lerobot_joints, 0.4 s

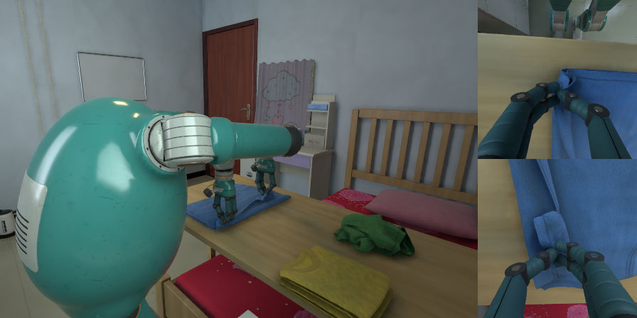R joints 93 31 -76 65 86 -84 -34, 568 -62 867, 0 0 -100, 5 100 0, 0, tips 0 -8 145, 12 4 146, -12 4 147. L joints 101 16 -86 106 83 -78 19, 283 -102 856, 0 -1 -100, 5 100 -1, 0, tips 0 8 145, 12 -4 147, -12 -3 146. Torso joints 463. Base. Camera -298 -691 1273, 72 65 -24, 67 -74 1
{"right_j1.pos": 93.1, "right_j2.pos": 31.4, "right_j3.pos": -75.6, "right_j4.pos": 65.1, "right_j5.pos": 86.3, "right_j6.pos": -83.5, "right_j7.pos": -34.4, "right_grip.pos": 0, "right_thumb_x.pos": 0.0, "right_thumb_y.pos": -7.8, "right_thumb_z.pos": 145.0, "right_index_x.pos": 11.5, "right_index_y.pos": 3.9, "right_index_z.pos": 146.4, "right_middle_x.pos": -11.5, "right_middle_y.pos": 3.8, "right_middle_z.pos": 146.7, "left_j1.pos": 101.5, "left_j2.pos": 15.7, "left_j3.pos": -86.4, "left_j4.pos": 106.5, "left_j5.pos": 83.1, "left_j6.pos": -77.9, "left_j7.pos": 19.4, "left_grip.pos": 0, "left_thumb_x.pos": 0.0, "left_thumb_y.pos": 8.1, "left_thumb_z.pos": 145.5, "left_index_x.pos": 11.5, "left_index_y.pos": -4.4, "left_index_z.pos": 147.1, "left_middle_x.pos": -11.5, "left_middle_y.pos": -2.6, "left_middle_z.pos": 146.4, "t1.pos": 462.8, "forward.pos": 0.0, "left.pos": 0.0, "turn_left.pos": 0.0}

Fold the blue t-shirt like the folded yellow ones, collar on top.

{"right_j1.pos": 91.8, "right_j2.pos": 29.1, "right_j3.pos": -76.2, "right_j4.pos": 62.9, "right_j5.pos": 85.1, "right_j6.pos": -82.0, "right_j7.pos": -34.6, "right_grip.pos": 0, "right_thumb_x.pos": 0.0, "right_thumb_y.pos": 20.2, "right_thumb_z.pos": 127.7, "right_index_x.pos": 11.5, "right_index_y.pos": -19.0, "right_index_z.pos": 133.1, "right_middle_x.pos": -11.5, "right_middle_y.pos": -19.0, "right_middle_z.pos": 133.2, "left_j1.pos": 100.5, "left_j2.pos": 15.8, "left_j3.pos": -87.4, "left_j4.pos": 106.6, "left_j5.pos": 81.8, "left_j6.pos": -77.2, "left_j7.pos": 19.5, "left_grip.pos": 0, "left_thumb_x.pos": 0.0, "left_thumb_y.pos": -21.6, "left_thumb_z.pos": 126.1, "left_index_x.pos": 11.5, "left_index_y.pos": 19.5, "left_index_z.pos": 133.2, "left_middle_x.pos": -11.5, "left_middle_y.pos": 20.1, "left_middle_z.pos": 133.5, "t1.pos": 462.8, "forward.pos": -0.1, "left.pos": -0.2, "turn_left.pos": 0.0}
